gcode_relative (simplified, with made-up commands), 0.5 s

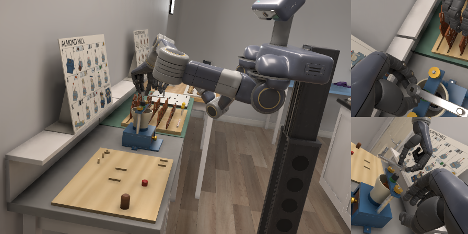R 471 -283 216, 22 48 -85, 31 79 53, 20, tips 15 30 124, 21 64 125, 4 64 125, -12 65 122, -28 67 109. L 516 -119 235, -5 -4 -100, -80 60 2, 15, tips 15 -31 124, 24 -61 125, 6 -61 125, -10 -43 56, -22 -42 51. Base. Camera 272 1210 549, 7 -95 -29, -99 -11 13

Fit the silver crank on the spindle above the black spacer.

T1 G91 G1 X0.0 Y0.0 Z0.0 A0.0 B0.0 C0.0 S19.7
T2 G91 G1 X-0.5 Y0.4 Z-10.5 A0.0 B0.0 C0.0 S1.0
